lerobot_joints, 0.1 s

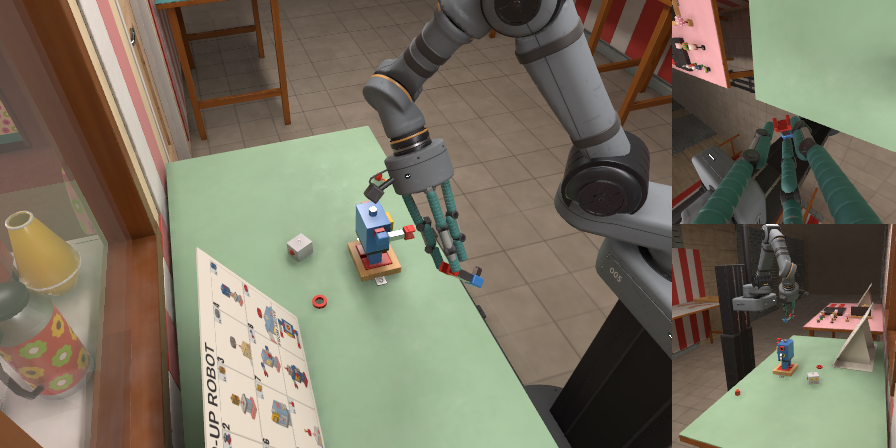R joints 39 2 29 117 -5 81 54, 371 -152 240, -19 56 -80, 70 -49 -51, 30. Torso joints 837. Base. Camera 696 330 881, -18 -69 -71, -96 28 -3
{"j1.pos": 39.4, "j2.pos": 2.1, "j3.pos": 28.7, "j4.pos": 116.8, "j5.pos": -4.6, "j6.pos": 80.8, "j7.pos": 54.2, "grip.pos": 24, "t1.pos": 836.9, "forward.pos": 0.0, "left.pos": 0.0, "turn_left.pos": 0.0}

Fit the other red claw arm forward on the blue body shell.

{"j1.pos": 47.9, "j2.pos": 6.2, "j3.pos": 32.5, "j4.pos": 115.0, "j5.pos": 1.3, "j6.pos": 85.8, "j7.pos": 41.6, "grip.pos": 0, "t1.pos": 836.8, "forward.pos": 0.0, "left.pos": 0.0, "turn_left.pos": 0.0}
